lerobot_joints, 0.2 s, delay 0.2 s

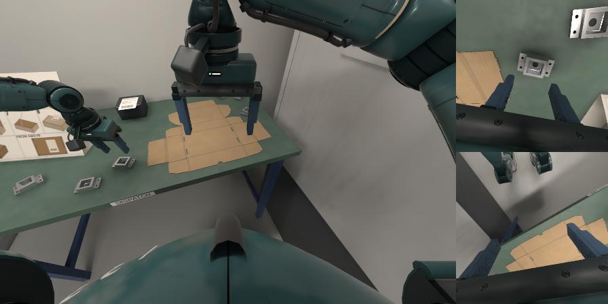R joints 110 12 -78 98 -68 103 -89, 352 18 266, 0 0 -100, 0 100 0, 110. L joints -44 124 25 100 106 -55 27, 480 385 79, 18 0 -98, 1 100 1, 58. Torso joints 336. Base. Head 0 46. Camera 110 0 446, 70 0 -72, 0 -100 0
{"right_j1.pos": 110.1, "right_j2.pos": 11.8, "right_j3.pos": -77.7, "right_j4.pos": 98.0, "right_j5.pos": -67.6, "right_j6.pos": 102.6, "right_j7.pos": -89.2, "right_grip.pos": 100, "left_j1.pos": -44.1, "left_j2.pos": 123.7, "left_j3.pos": 25.5, "left_j4.pos": 99.9, "left_j5.pos": 106.0, "left_j6.pos": -55.3, "left_j7.pos": 26.8, "left_grip.pos": 52, "t1.pos": 336.2, "forward.pos": 0.0, "left.pos": 0.0, "turn_left.pos": 0.0, "pan.pos": 0.1, "tilt.pos": 45.7}

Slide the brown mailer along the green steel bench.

{"right_j1.pos": 110.1, "right_j2.pos": 11.8, "right_j3.pos": -77.7, "right_j4.pos": 98.0, "right_j5.pos": -67.6, "right_j6.pos": 102.6, "right_j7.pos": -89.2, "right_grip.pos": 100, "left_j1.pos": -50.9, "left_j2.pos": 124.1, "left_j3.pos": 24.1, "left_j4.pos": 99.6, "left_j5.pos": 102.3, "left_j6.pos": -47.9, "left_j7.pos": 29.6, "left_grip.pos": 52, "t1.pos": 336.3, "forward.pos": 0.0, "left.pos": 0.0, "turn_left.pos": 0.0, "pan.pos": 0.1, "tilt.pos": 45.7}
